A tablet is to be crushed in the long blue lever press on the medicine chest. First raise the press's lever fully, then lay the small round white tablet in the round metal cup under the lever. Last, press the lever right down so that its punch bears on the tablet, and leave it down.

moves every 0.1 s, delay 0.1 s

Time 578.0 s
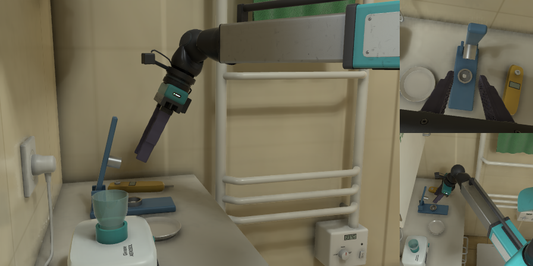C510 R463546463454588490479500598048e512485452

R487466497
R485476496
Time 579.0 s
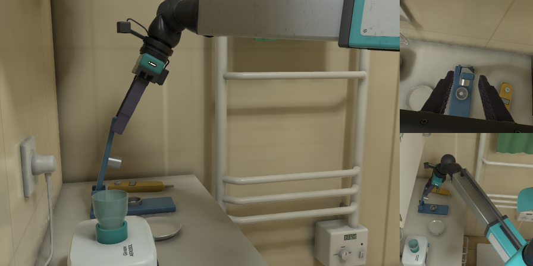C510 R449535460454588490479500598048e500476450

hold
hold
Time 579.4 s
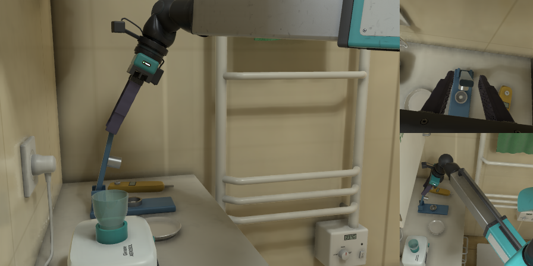C510 R448535460453588491479500598048e499476450

hold
hold
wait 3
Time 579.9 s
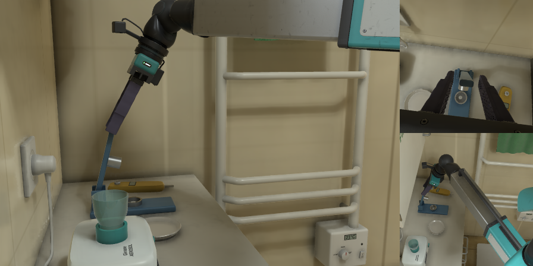C510 R448535460453588491479500598048e499476450

hold
hold
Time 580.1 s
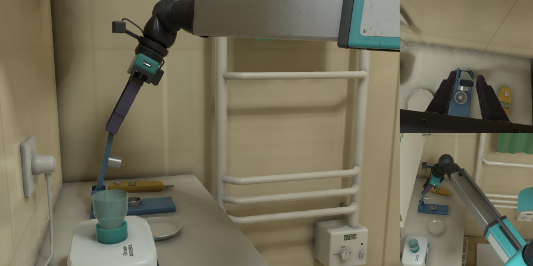C510 R448535460453588490479500598024e499476450

hold
hold
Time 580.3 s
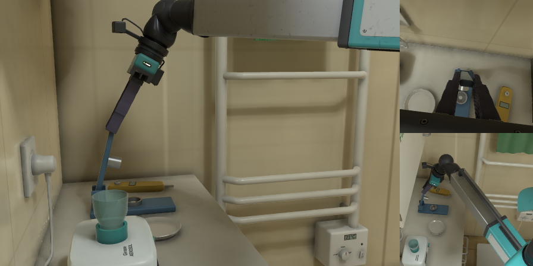C510 R448535460453588490479500598024e499476450

R500500500500500500496
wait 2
R504501501499500503500
R509502502498500507500
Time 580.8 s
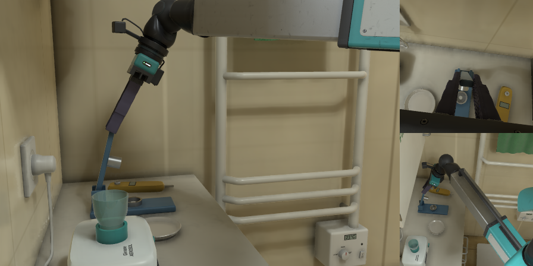C510 R448535460452587490479500598024e500476450

R513504503498500510500
R515506503497500512500
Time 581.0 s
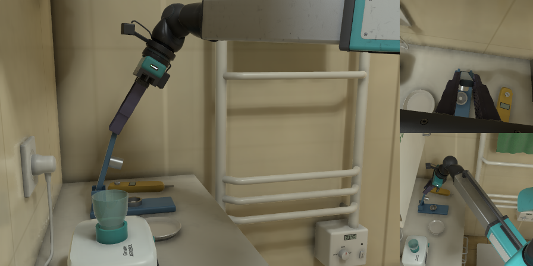C510 R451536460445583488479500598024e507480451

R518508504497500514500
R519510504496500515500
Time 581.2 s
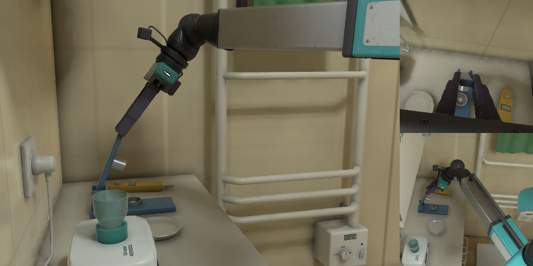C510 R454538461436575486479500598024e517486453

R519512504496500515500
R519513504496500515500
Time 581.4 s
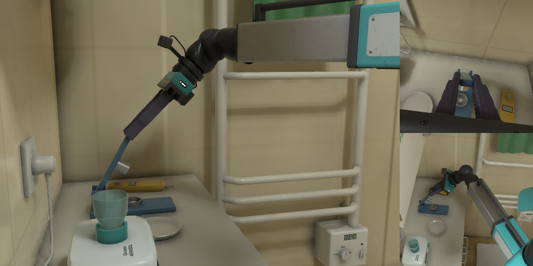C510 R458540462427566484479500598024e526493454

R519516504497500515500
R520519504497500515500
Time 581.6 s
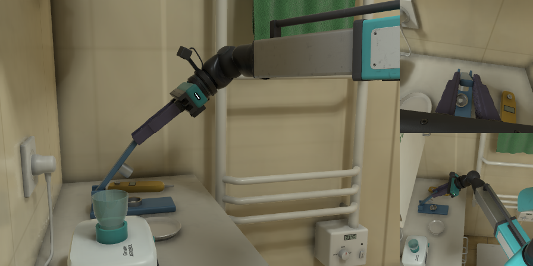C510 R462543463419556483479500598024e535502455

R522528505497500512500
R523536506498500509500
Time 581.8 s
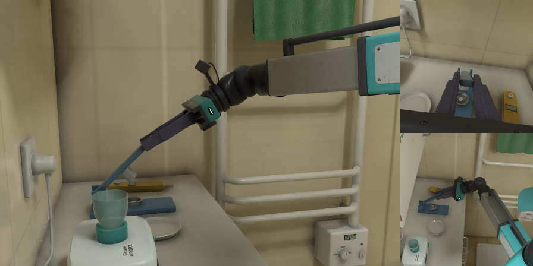C510 R467548464413546482479500598024e542512457

R520542505499500505500
R516544504500500501507
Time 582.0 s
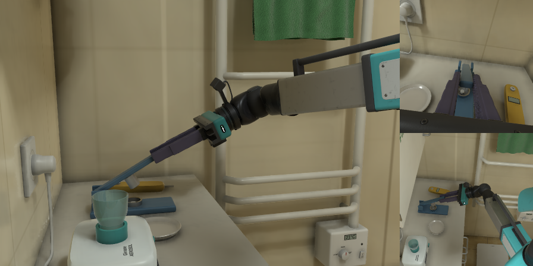C510 R472556465411541481479500598024e548522458

R510540502500500498506
R505532501
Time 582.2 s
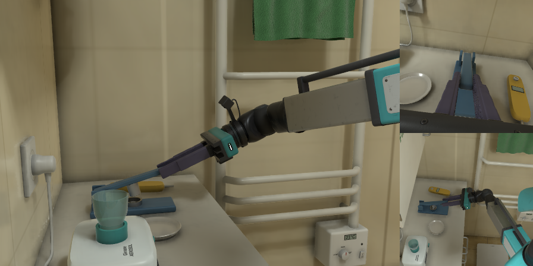C510 R474565465410540481479500598024e550530458

R502523501
R501516500
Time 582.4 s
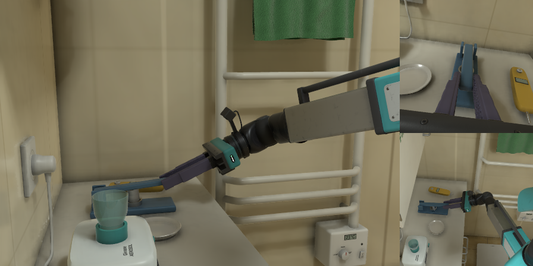C510 R475570465411541481479500598024e550534459

R500509500
R500508500
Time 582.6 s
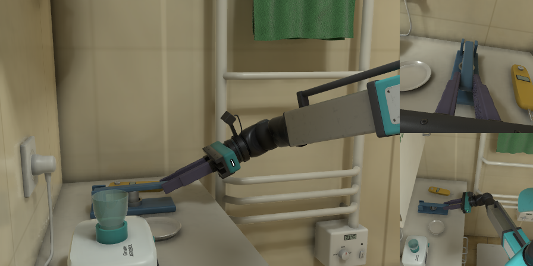C510 R475570465410540481479500598024e550535459

hold
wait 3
R500504500
